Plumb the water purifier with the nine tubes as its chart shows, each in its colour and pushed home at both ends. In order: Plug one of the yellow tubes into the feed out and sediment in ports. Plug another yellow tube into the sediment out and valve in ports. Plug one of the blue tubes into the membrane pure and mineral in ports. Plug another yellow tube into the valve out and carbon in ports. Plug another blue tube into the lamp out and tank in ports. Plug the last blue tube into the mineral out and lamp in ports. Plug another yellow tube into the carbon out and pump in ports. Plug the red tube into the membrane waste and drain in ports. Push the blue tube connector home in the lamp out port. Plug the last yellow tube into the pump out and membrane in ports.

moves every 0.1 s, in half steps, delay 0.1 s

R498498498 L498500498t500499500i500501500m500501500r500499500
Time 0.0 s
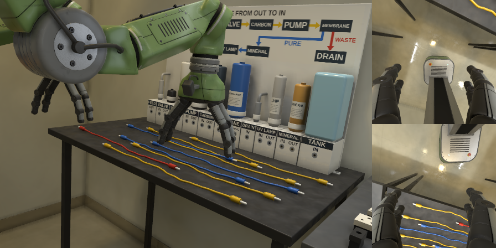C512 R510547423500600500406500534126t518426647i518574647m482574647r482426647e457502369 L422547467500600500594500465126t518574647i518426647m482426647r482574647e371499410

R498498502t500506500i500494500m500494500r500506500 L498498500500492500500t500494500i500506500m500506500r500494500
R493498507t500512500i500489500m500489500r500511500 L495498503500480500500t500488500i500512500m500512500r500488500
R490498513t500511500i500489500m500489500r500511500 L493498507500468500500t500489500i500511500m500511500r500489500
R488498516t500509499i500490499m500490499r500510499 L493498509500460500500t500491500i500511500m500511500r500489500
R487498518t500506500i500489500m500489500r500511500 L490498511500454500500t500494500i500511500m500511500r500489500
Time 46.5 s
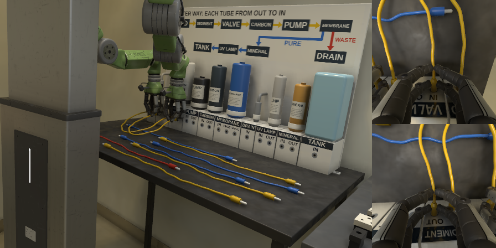C512 R491573614499600507424495564001t519492646i518509647m482511646r482488646e484498533 L467573635506600500428504570000t519507647i518491647m482488646r482512646e418506571

R498500498t500485501i500514500m500511501r500490501 Lt500515500i500485500m500489500r500511501
Rt500484502i500516501m500512501r500489501 Lt500516501i500483501m500488501r500511501
R500496498t500494501i500508501m500507501r500493501 L498494498t500506501i500492501m500493501r500507501
R499476496i500502500r500498500 L497470495m500498500r500502500
R493454489500502500500t500502500r500501500 L491446491500496500500t500498500i500501500m500501500r500499500
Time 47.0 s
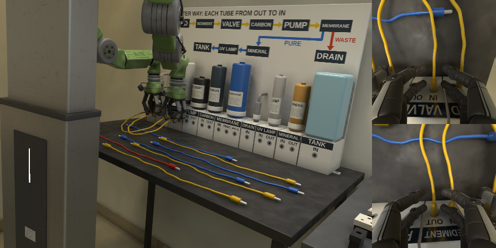C512 R490573614499600506424495564031t519476647i518523647m482522646r482477647e484498533 L466573634506600500428504570031t519524646i518477646m482477646r482523646e418506571

R484444472500512502500m500500501 L473442476500482500500
R476450452498524502500m500499500 L453456461498464502500t500499500
R477470448498536502500 L449474463496452501500
R484488453498542502500 L455488474496448501500
R493500463497544504500 L462498481496448501500
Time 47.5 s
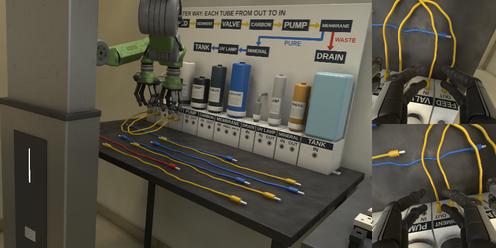C512 R486562605500600506438495578029t519478647i518523646m482522647r482478646e482498525 L457562628506600501412505548028t519522646i518478646m482478646r482522646e412508564

R500502470497544504500 L465500487497448504500
R506500473497544504500 L467500487497446504500
R506498475498544502500 L469498488498446502500
R504498474498544502500 L469498488498448502500
R504500472498544502500 L467496487498448502500
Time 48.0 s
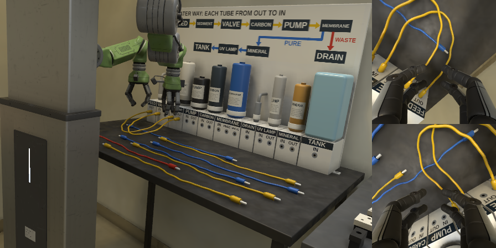C512 R487562597499600504474496596029t519478647i518522646m482522647r482478646e481498518 L448562625504600501400504501028t519522647i518478646m482478646r482522646e407511559

R506500475497544504500e502504486 L467498487496448501500
R507500477497544504500e502502486 L469498490498448502500
R507502477498544502500e502500486 L471498490498448502500
R507502475498544502500e500498484 L471498488498448502500
R506504475498544502500e500502482 L467498487498448502500
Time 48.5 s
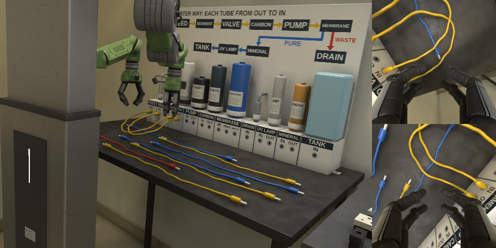C512 R488563591498600503515497599029t519478647i518522646m482522647r482478646e482498513 L440561622503600500411502454028t519522647i518478646m482478646r482522646e404513555

R504506474498542502500 L467498487498450502500
R502508474498536502500 L472498486498454500500
R501510478498530502500 L475498489498462500500
R500510484500522502500 L481500491498474502500
R500508488500516500500 L489498494500482502500
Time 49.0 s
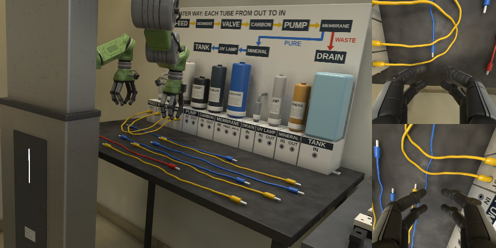C512 R489565586498600502545500589029t519478647i518522646m482522647r482478646e482499508 L433561619503600499435501424028t519522647i518478646m482478646r482522646e400514551

L494498497
R501500496500502500500 L498498498500498500500
R500500498
L500498498500500500500
hold
B498494497
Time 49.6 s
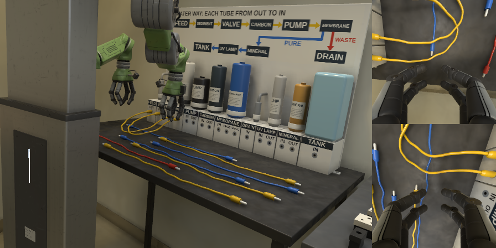C512 R489566584497600502551500586029t519478647i518522646m482522647r482478646e481499506 L432561619502600499441500419028t519522647i518478646m482478646r482522646e400514551

B495482492
L501498494 B492469486
B489458481
B486449477
B484443474
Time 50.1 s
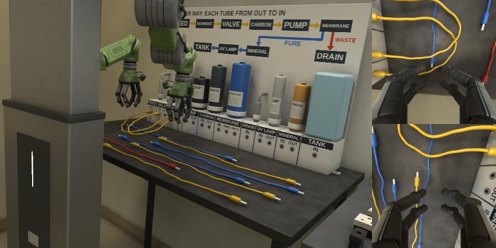C512 R499566574498600501554500584029t519478647i518522646m482522647r482478646e490499496 L443562611503600498438500421028t519522647i518478646m482478646r482522646e410514543

L501498496 B483441473
B484443473
B485446475
B487454479
B490463483
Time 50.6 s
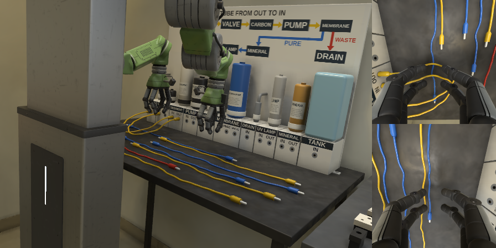C512 R529566542497600502562500579029t519478647i518522646m482522647r482478646e511499467 L477561584502600499431500427028t519522647i518478646m482478646r482522646e436514521

B493475488
B497487494
hold
hold
hold
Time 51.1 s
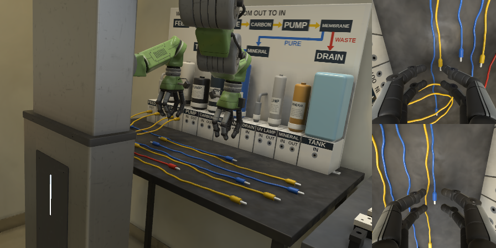C512 R539566530497600503565500576029t519478647i518522646m482522647r482478646e518499455 L488561573502600499429500430028t519522647i518478646m482478646r482522646e445514512

hold
hold
hold
hold
hold
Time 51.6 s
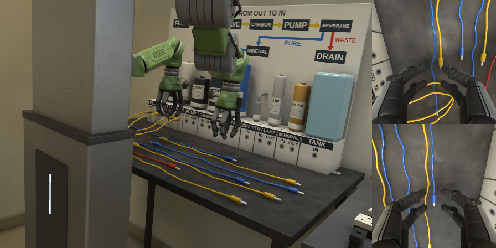C512 R538566531498600502565500576029t519478647i518522646m482522647r482478646e518499455 L488561575502600498429500430028t519522647i518478646m482478646r482522646e445514512

hold
R506514499500506500500
R515530494500512500500
R519544491500514500500
R519554491500514500500
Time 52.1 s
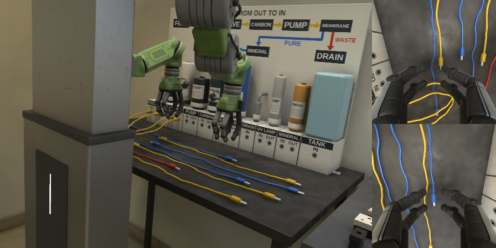C512 R540569530498600502568500573029t519478647i518522646m482522647r482478646e518500455 L488561574502600498429500430028t519522647i518478646m482478646r482522646e445514512

R513552494500510498500
R505544497
R500532498
R500522498
R498510498
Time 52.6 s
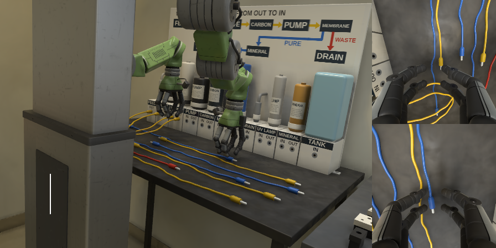C512 R543582529498600502573500569029t519478647i518522646m482522647r482478646e519503456 L488561574502600498429500430028t519522647i518478646m482478646r482522646e445514512

hold
hold
hold
hold
R500506498t500503500i500498500m500497500r500502500
R500514498500502502500t500505500i500495500m500495500r500505500
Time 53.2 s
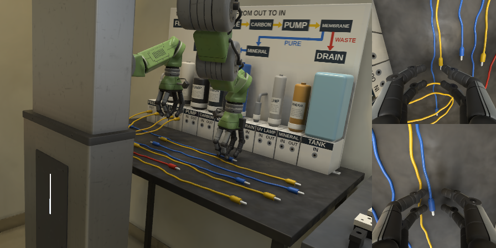C512 R543583529499600502573500569029t519478647i518522646m482522647r482478646e519503456 L488561574502600498429500430028t519522647i518478646m482478646r482522646e445514512

R500514498t500505500m500495500
R500508498t500505500i500495500m500495500r500505500
Rt500505500i500495500m500495500r500505500
Rt500505500i500495500
Rt500505500i500495500m500496500r500504500
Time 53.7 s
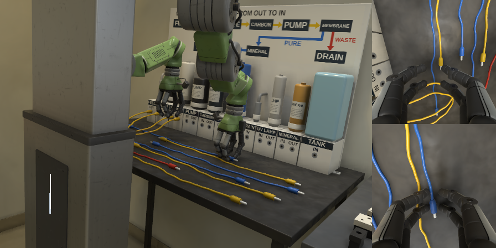C512 R543585529498600502573500568015t519485647i518516647m482516646r482484646e520504457 L488561574502600498429500430028t519522647i518478646m482478646r482522646e445514512

Rt500505500i500495500m500496500r500504500
Rt500505500i500495500m500501500r500500501
Rt500505500i500495500m500501500r500499500
Rt500506500i500495500
Rt500507499i500494499r500499500
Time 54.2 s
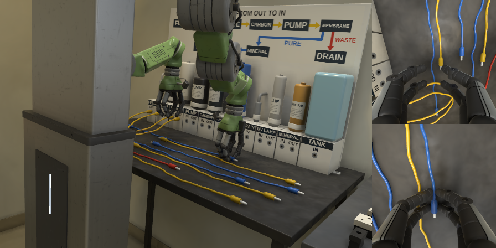C512 R543585529498600502573500568003t519491647i518510647m482515646r482486646e520504457 L488561574502600498429500430028t519522647i518478646m482478646r482522646e445514512

Rt500503499i500495499
Rt500512494i500484493m500486495r500514495
Rt500521488i500471484m500474487r500526487
Rt500528483i500462475m500466480r500534480
hold
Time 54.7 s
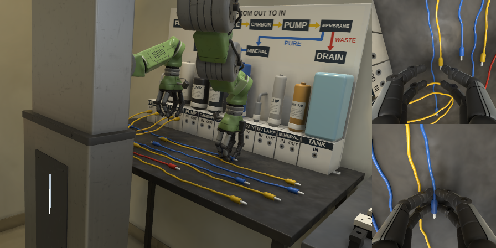C512 R543585529498600502573500568002t519492648i518510648m482513646r482488646e520504457 L488561574502600498429500430028t519522647i518478646m482478646r482522646e445514512

R499502494
R508484487r500532481
R521464477500498500500
R544456460500496500500
R560464442500494500500
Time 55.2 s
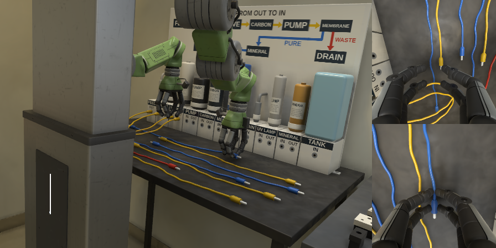C512 R546580526497600503573500569001t519493648i518510648m482513646r482488645e520503455 L488561574502600498429500430028t519522647i518478646m482478646r482522646e445514512

R572478431
R576490430500496498500
R576498430498494498500
R578500432498494498500
R578504432498494500500
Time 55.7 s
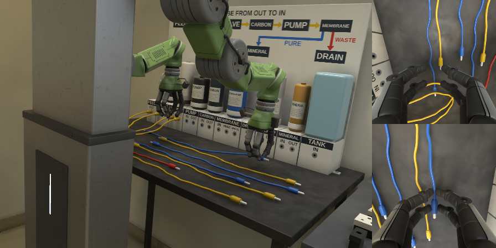C512 R566576509498600503569500572001t519493648i518510648m482513646r482488645e520503447 L488561574502600498429500430028t519522647i518478646m482478646r482522646e445514512

R574504431
R565502438500496498500
R553500451500496498500
R539500463498496498500
R526500475
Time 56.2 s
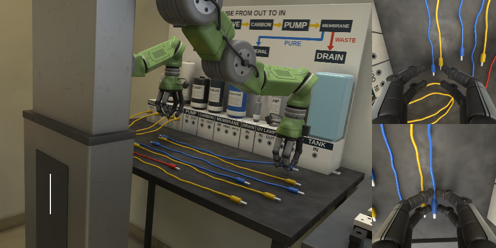C512 R583577494497600503566500575001t519493648i518510648m482513646r482488645e524503445 L488561574502600498429500430028t519522647i518478646m482478646r482522646e445514512

R512500487
hold
hold
hold
L505512497500498500500
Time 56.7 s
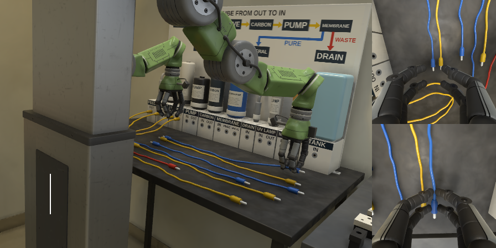C512 R586577491498600502566500575001t519493648i518510648m482513646r482488645e525503445 L488561574502600498429500430028t519522647i518478646m482478646r482522646e445514512

L511528495500496500500
L515542494500494500500
L517550492500492500500
L517556492500494498500
L513556494500496498500
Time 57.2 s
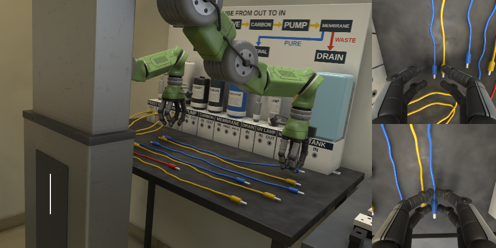C512 R586577491498600502566500575001t519493648i518510648m482513646r482488645e525503445 L492571573502600498432499427028t519522647i518478646m482478646r482522646e446516512

L506548497
L500540498
L498528498
L498520498
hold
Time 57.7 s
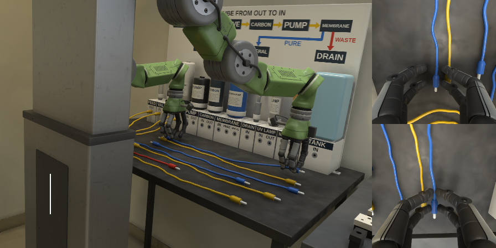C512 R586577491498600502566500575002t519493647i518510648m482513646r482488645e525503445 L493582573502600498433500426028t519522647i518478646m482478646r482522646e446518512

hold
L500498498500498500500
hold
L498500500
hold
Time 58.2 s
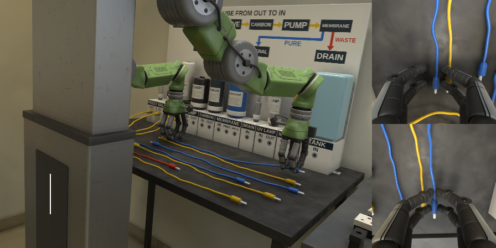C512 R586577491498600502566500575002t519493647i518510648m482513646r482488645e525503445 L493583572502600498434500425028t519522647i518478646m482478646r482522646e446518512

L505500505
L511498510502500498500
L511498510
L507500507
L502500500
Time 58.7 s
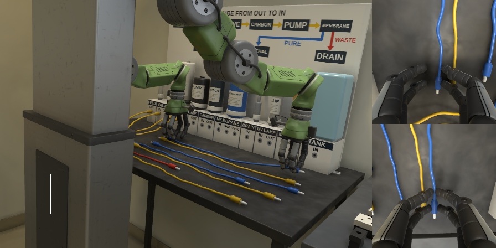C512 R586577491498600502566500575002t519493647i518510648m482513646r482488645e525503445 L495583574503600499434501425028t519522647i518478646m482478646r482522646e447517513

L495500495
hold
R498498498 L496498497
hold
hold
L493506491498504502500t500497500i500502500m500502500r500498500
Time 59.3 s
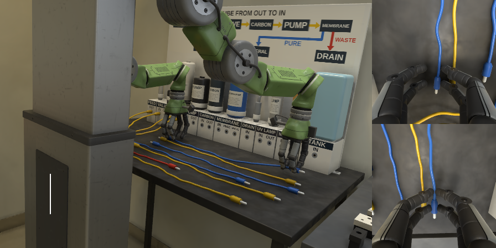C512 R586577491498600502566500575002t519493647i518510648m482513646r482488645e525503445 L495583574503600499434501425028t519522647i518478646m482478646r482522646e447518513

L488512486498510502500t500495500i500504500m500504500r500496500
L489514488t500495500m500504500r500496500
L495508495t500495500i500504500m500504500r500496500
L496506497t500495500i500504500m500504500r500496500
Lt500495500i500504500m500504500
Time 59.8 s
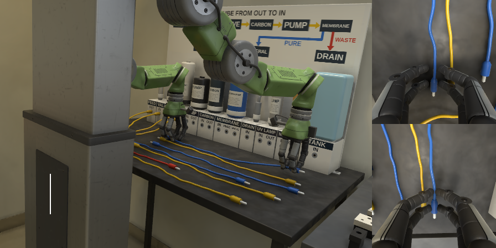C512 R586577491498600502566500575002t519493647i518510648m482513646r482488645e525503445 L493585572502600498430500428018t519516647i518482646m482482646r482517646e446518512

Lt500495500i500504500m500504500r500496500
L498504498t500495500i500504500
Lt500495500i500504501m500503501r500496501
Lt500495500i500504501m500499501r500501501
Lt500495500i500505500
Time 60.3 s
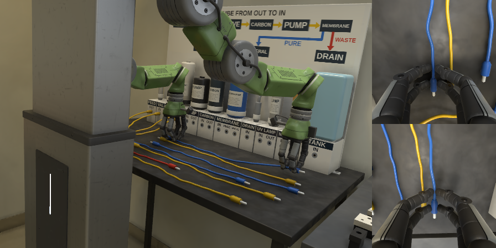C512 R586577491498600502566500575002t519493647i518511648m482513646r482488645e525503445 L493585572502600498430500428004t519508647i518488647m482485647r482514647e446518512

Lt500494500i500506500
Lt500493499i500507499
Lt500496498i500505498m500502499r500498499
Lt500486493i500518492m500517494r500484494
Lt500478487i500531483m500529486r500472486
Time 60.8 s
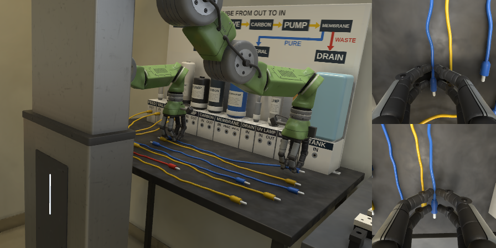C512 R586577491498600502566500575002t519493647i518511648m482513646r482488645e525503445 L493585572502600498430500428003t519507648i518488648m482485646r482514646e446518512

Lt500472483i500538476m500535480r500465480
Lr500466480
hold
hold
R498470502500494500500 L501476494500504500500
R497440506500488500500 L505444493500510500500
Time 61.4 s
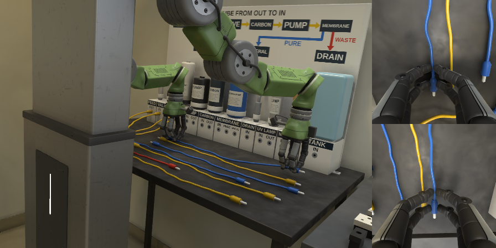C512 R586577491498600502566500575002t519493647i518511648m482513646r482488645e525503445 L493585573502600498430500428001t518506648i518488648m482487646r482511646e446518512

R494410511500482498500 L511408495502514500500
R492398515500474498500e501478504 L511390493502518500500e505490505
R489406521500462498500 L521384491502528500500
R488428527500452498500 L530394486502538502500
R488452531500448498500 L539418483502548502500i500538476
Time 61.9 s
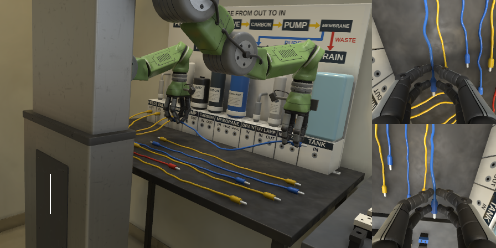C512 R585556495500600502549498587002t519493647i518511648m482513646r482488645e524498446 L496563571502600499420501440001t518506648i518488648m482487646r482511646e447516513

R487470533500446498500 L543446482502554500500
R487480533500446498500 L545466482502556500500
R488486531500446498500 L543478480502556500500
R486492528501448496500 L541486479504556501500e518482500
R486494528501448496500 L541490479504554499500e518484500
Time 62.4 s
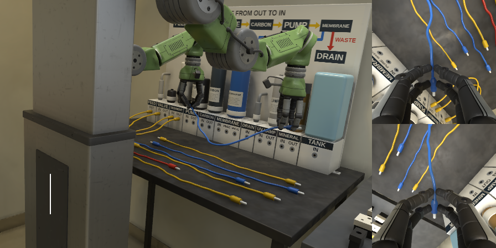C512 R582548503501600502502498600002t519493647i518511648m482513646r482489645e526497449 L508549566501600501401501484001t518506648i518488648m482487646r482511646e453510515

R486496530501448496500 L541494479504554499500e518490500
R486498530501446496500 L541498479504556499500e520494503
R487502533501446496500 L543500482504556499500e522494503
R489508533500448498500 L545506482502556498500e520494503
R491520535500448498500 L544516486502554500500
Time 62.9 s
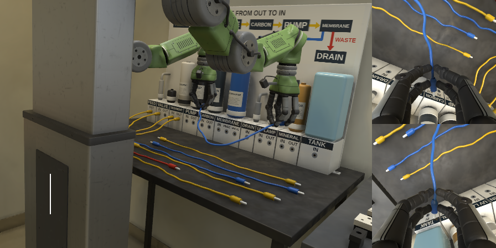C512 R578548512504600503454499589002t519493647i518511648m482513646r482488645e526498452 L519548561503600504406501534001t518506648i518488648m482487646r482511646e458507515

R495532538503448496500 L546532490504552501500
R503562537503462496500 L544562500504542499500
R512586534502476498500 L537588509502528498500
R515588526500488498500 L526590516500512498500
R513576520 L518578517
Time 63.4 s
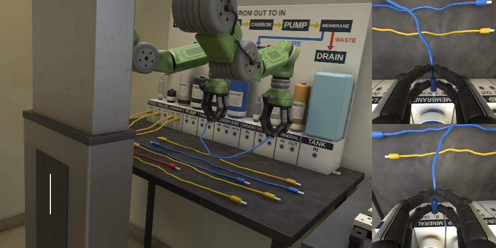C512 R578558520504600505425500567002t519493647i518511648m482513646r482488645e529503457 L530558560504600505427499568001t518506648i518488648m482487646r482511646e464508517

R509556511 L508558513
R505536505 L503540508
R502518500 L500518502
L498504500
hold
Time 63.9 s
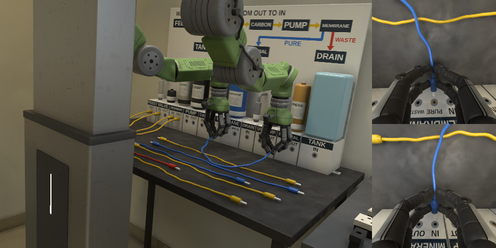C512 R582575525504600505423500564002t519493647i518511648m482513646r482488645e531506461 L535575564504600505429500570001t518506648i518488648m482487646r482511646e466510519

hold
hold
hold
R498498500
hold
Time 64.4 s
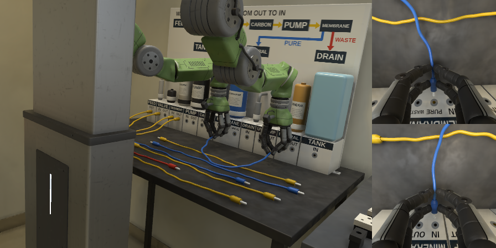C512 R582575525504600505423500564002t519493647i518511648m482513646r482488645e531506461 L535575564505600505428500570001t518506648i518488648m482487646r482511646e466510519

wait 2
R501498506t499530480i500456468m500462475r500537475 L504498503t500469479i500543469m500539474r500462474
R504496513t499539469i500447451m500451460r500548460 L507496509t500460468i500553452m500550458r500451458
R510496515t499540467i500446448m500450457r500549457 L510496514502500498500t500459466i500554449m500551456r500450456
R512496516t499540467i500445447 L512498514
R512498514 L512498514r500450456
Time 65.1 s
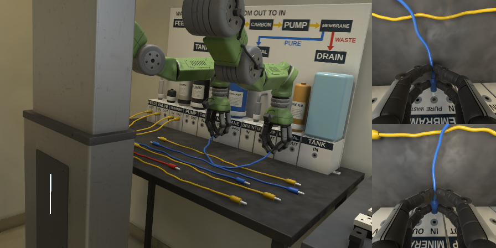C512 R583574527504600505423500564001t519494647i518511648m482512645r482489645e533505463 L536574565505600505428500570001t518505647i518488647m482488646r482511645e468509520

R511498512 L510498514
R511496512 L510496514
R510492514 L511494512
R510490515 L512490514
R514490518 L516490518
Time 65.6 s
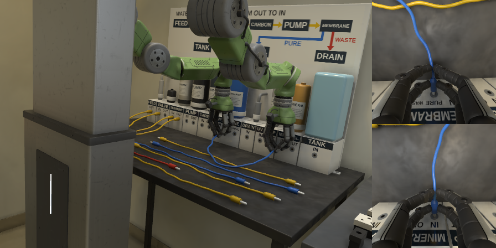C512 R586574530504600505423500564001t519494647i518511648m482512645r482489645e536503467 L539574569505600505428500570000t518505647i518488647m482488646r482511645e471507523

R517490523 L521490525
R521490525 L521492525
R522488529504500499500 L524490530
R524488532 L528490532
R523494527
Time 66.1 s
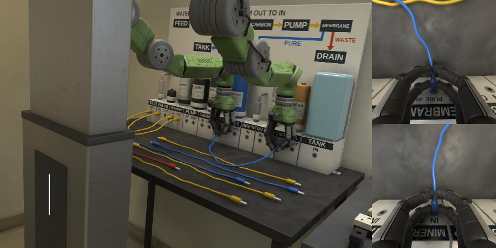C512 R587574532503600503423500564001t519494647i518511648m482512645r482489645e539501471 L540574570504600504428500570000t518505647i518488647m482488646r482511645e475505526

R517500521t499540468i500446448m500453459r500547459 L517500521t500460468i500554452m500547460r500453459
R509502511i500445447m500452458r500547458 L509502511502500498500t500463472i500551458m500543466r500456465
R498504500 L500504500t500466476i500547464m500540471r500459470
R493504495 L493506495t500470480i500543470m500535477r500464476
R489504490 L489506490t500473484i500539476m500531482r500468481
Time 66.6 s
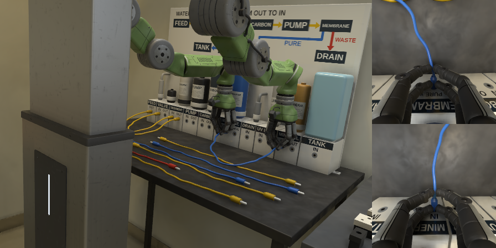C512 R588573533504600505423500564001t519494647i518511648m482510645r482491644e539501470 L541573571505600505428500569001t518505647i518488647m482490645r482510645e475505525

Lt500477487i500534481m500525486r500474485
R491504493 L491506493t500481490i500528486m500520491r500479490
Lt500485493i500522490m500514494r500485494
Lt500489495i500515494m500507497r500492497
Ri500446448m500453459r500547459 Lt500491496i500513495m500505498r500494498
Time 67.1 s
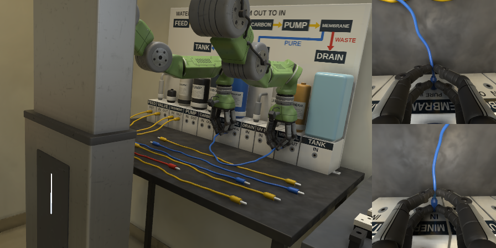C512 R588573533505600506423500564001t519494647i518511648m482510645r482491645e537502468 L541573571506600506428500570002t519506648i518488648m482490645r482510645e472506524

R493506493t499529479i500456465m500463473r500537473 L495508495t500497497i500507496m500501499r500498499
R493506495t499505494i500483489m500488493r500512493 L497508495t500508499i500498498m500494501r500506501
Rt499487500i500508498m500509502r500490502 L496506497t500514499i500491499m500490502r500511501
R495506495t499484500i500512499m500513502r500487502 Lt499515500i500489500m500490502r500511501
Rt500484502i500515501m500515504r500486503 L500500500t500509500m500493501
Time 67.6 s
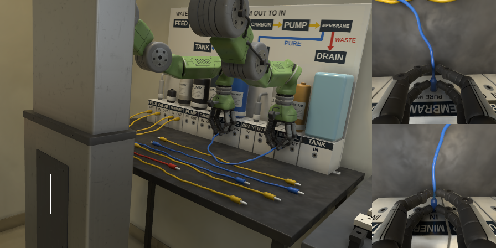C512 R587573533505600506423500564004t519491645i518510646m482510644r482489644e537502468 L540573570506600506428500570011t519514647i518486646m482484646r482515646e473506524

R498496498t500494501i500508501m500509502 L498496498t500503500i500496500m500497500r500503500
R495468495i500502500m500502500r500498500 L495470493
R490444486500504500500t500502500r500501500 L486444488500496500500
R477444459500520502500i500499500r500502500 L460442480498480500500
R469458431499540504500m500499500 L435460473496462499500
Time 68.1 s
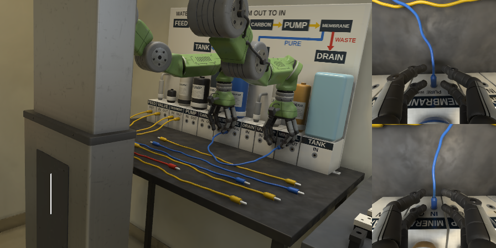C512 R586568531504600506424500565029t518477647i518523646m482523647r482477647e536501466 L540568570506600506427500569028t519522647i518478647m482478646r482522646e471506523

R472478425499550504500 L426480478496450499500
R483492435499554504500e477510461 L429492486496444501500
R491502444497556506500 L436500495496442501500
R497502451497558506500 L441502500494444501500
R498502453499556504500 L443502502496444501500
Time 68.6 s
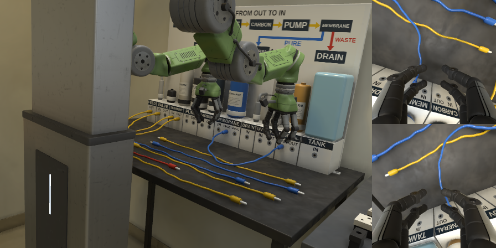C512 R581562515503600504458498591028t518478647i518522646m482522647r482478647e528503454 L523562565504600505405502532028t519522647i518478647m482478646r482522646e459511517

R499500451499556504500 L443500500496444501500
R497500451499556504500 L442500498496444499500
R497500451499556504500 L441500500496444499500
R499502451499556504500 L443502500496446501500
R498504453497554504500 L445506503496446501500
